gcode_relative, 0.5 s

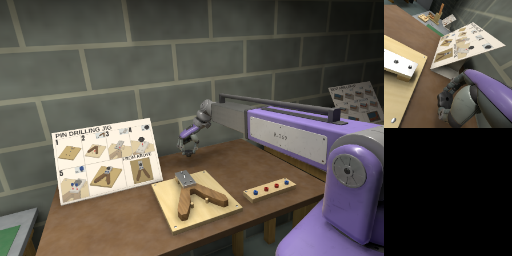R 787 -135 101, 0 -1 -100, 63 78 0, 34, tips 15 22 122, 24 71 123, 7 72 122, -8 28 64, -17 31 56. Base. Camera -18 479 541, 74 -60 -31, -64 -76 -7

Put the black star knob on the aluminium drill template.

G91 G1 X-32.3 Y31.3 Z8.0 A0.0 B0.0 C20.7 S19.4
M100 (thumb) 1.6 0.9 0.1
